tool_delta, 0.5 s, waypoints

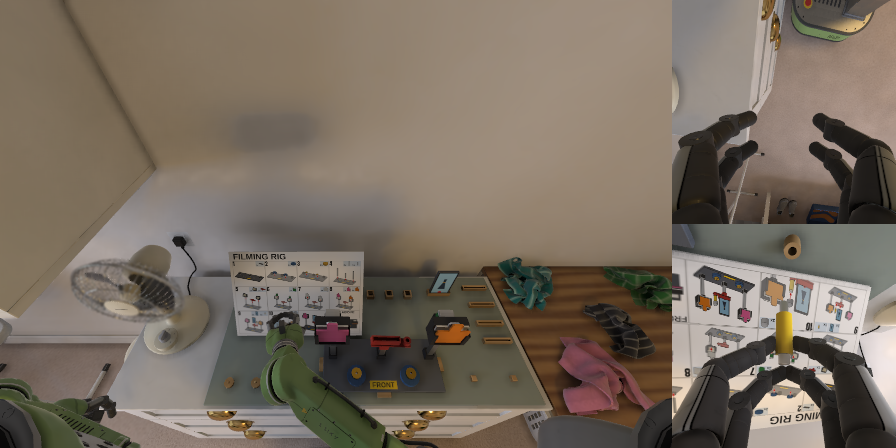R -150 730 340, -20 62 76, -97 0 -25, 10, tips 19 -13 145, 18 14 145, -18 6 145, -18 -3 145. L -548 749 82, 0 100 0, 16 0 -99, 59, tips 18 38 146, 18 -37 147, -18 -37 147, -18 37 147. Base. Camera 888, 0 70 72, 100 0 0

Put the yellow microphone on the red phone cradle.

R405402482569504555490t500532480i500455466m500455462r500544460 L499500500500500500499t500500500i500500500m500500500r500500500
